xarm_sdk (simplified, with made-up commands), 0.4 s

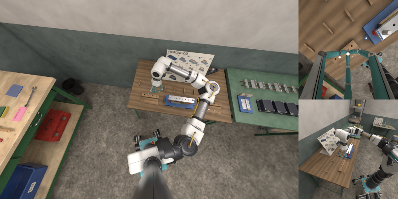R 522 -181 123, 0 0 -100, -100 7 0, 9, tips 0 -12 199, 9 5 199, -9 5 200. Base. Camera 138 -21 938, 36 -9 -93, -26 -97 0
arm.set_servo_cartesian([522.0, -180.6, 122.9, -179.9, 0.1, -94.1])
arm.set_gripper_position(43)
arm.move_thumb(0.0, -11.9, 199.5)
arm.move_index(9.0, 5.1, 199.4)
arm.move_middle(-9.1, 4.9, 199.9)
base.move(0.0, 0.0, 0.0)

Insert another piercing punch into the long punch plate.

arm.set_servo_cartesian([494.7, -281.8, 152.6, -180.0, 0.0, -94.1])
arm.set_gripper_position(0)
arm.move_thumb(0.0, -6.7, 197.9)
arm.move_index(1.6, 1.0, 196.6)
arm.move_middle(-1.7, 0.6, 196.8)
base.move(0.0, -0.2, 0.0)
